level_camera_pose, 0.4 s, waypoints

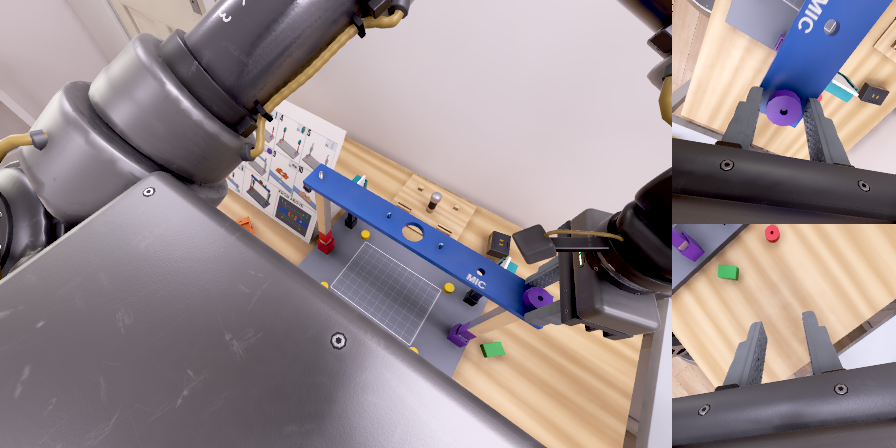R 496 431 2, -21 88 43, 89 0 45, 34. L 254 352 100, 0 100 0, 35 0 94, 39. Base. Camera 633, 0 86 51, 100 0 0
R624608251479588543589500545034 L564588275500600500535500594039 B500500500

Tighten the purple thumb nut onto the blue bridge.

L563588275500600500567500574023
